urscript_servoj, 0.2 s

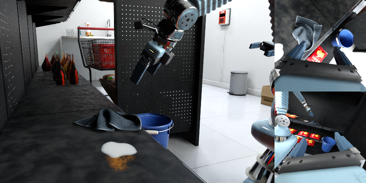R joints 17 20 7 104 58 88 34, 464 -116 608, -11 99 -9, 92 13 37, 94. L joints 42 -8 -38 105 34 48 116, 219 665 533, 57 22 -79, 57 -80 19, 94. Torso joints 171. Camera -447 944 618, 92 -35 -19, -36 -93 0
servoj([0.2985, 0.3564, 0.1293, 1.8123, 1.0103, 1.5321, 0.5890]) # right
rq_move(0) # right
servoj([0.7276, -0.1396, -0.6628, 1.8280, 0.5965, 0.8308, 2.0181]) # left
rq_move(0) # left
set_torso([0.171])

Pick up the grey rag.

servoj([0.7555, -0.0583, -0.5895, 1.7447, 0.4243, 0.7672, 2.2858]) # left
